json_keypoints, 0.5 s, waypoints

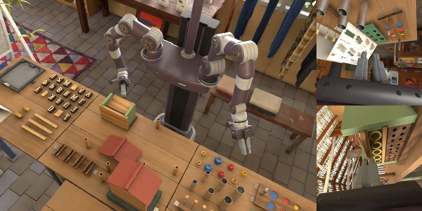R 264 -268 113, 80 60 0, 0 0 -100, 3. L 347 524 282, 50 58 -64, -76 65 1, 14. Base. Camera 1071 366 1352, -55 -26 -80, -50 87 6
{"right": {"points": [167.2, -339.1, 112.4, 263.6, -267.6, 124.2, 263.7, -267.5, 101.6]}, "left": {"points": [287.4, 453.8, 359.6, 334.0, 534.6, 282.4, 359.7, 512.6, 282.2]}, "base": [0.0, 0.0, 0.000]}

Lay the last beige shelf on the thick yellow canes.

{"right": {"points": [197.9, -337.2, 111.7, 294.2, -265.7, 125.3, 294.3, -265.7, 99.0]}, "left": {"points": [287.8, 453.8, 359.6, 334.4, 534.6, 282.3, 360.0, 512.6, 282.1]}}
